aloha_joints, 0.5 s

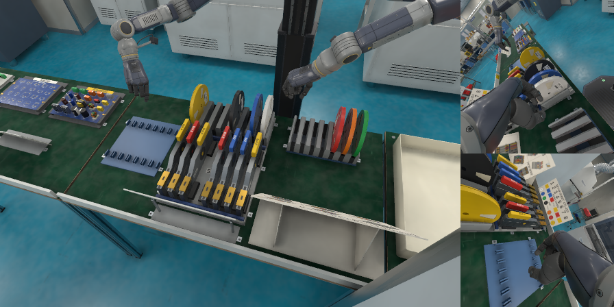R joints 89 59 -71 74 86 -75 -73, 444 -498 1012, 13 -13 -98, 71 71 0, 16, tips 15 25 124, 15 68 125, 6 43 74, -10 40 66, -21 39 59. L joints 49 98 -116 117 110 -31 -39, 333 71 1040, 0 0 -100, -1 100 0, 20, tips 15 -29 124, 24 -64 126, 7 -64 125, -10 -39 64, -22 -40 57. Torso joints 709. Base. Camera 1101 116 1716, -55 -23 -80, -31 95 -7
[0.848, 1.703, -2.017, 2.049, 1.918, -0.539, -0.679, 0.21, 0.015, -0.029, 0.124, 0.024, -0.064, 0.126, 0.007, -0.064, 0.125, -0.010, -0.039, 0.064, -0.022, -0.040, 0.057, 1.551, 1.031, -1.237, 1.292, 1.504, -1.309, -1.279, 0.16, 0.015, 0.025, 0.124, 0.015, 0.068, 0.125, 0.006, 0.043, 0.074, -0.010, 0.040, 0.066, -0.021, 0.039, 0.059, 0.709, 0.000, 0.000, 0.000]

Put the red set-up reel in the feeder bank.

[1.296, 1.635, -1.937, 1.998, 2.117, -0.860, -1.194, 0.21, 0.015, -0.029, 0.124, 0.024, -0.064, 0.126, 0.007, -0.064, 0.125, -0.010, -0.040, 0.066, -0.022, -0.040, 0.059, 1.549, 1.031, -1.238, 1.290, 1.503, -1.307, -1.279, 0.16, 0.015, 0.025, 0.124, 0.015, 0.067, 0.125, 0.006, 0.043, 0.075, -0.010, 0.040, 0.065, -0.021, 0.039, 0.059, 0.709, 0.000, 0.000, 0.000]
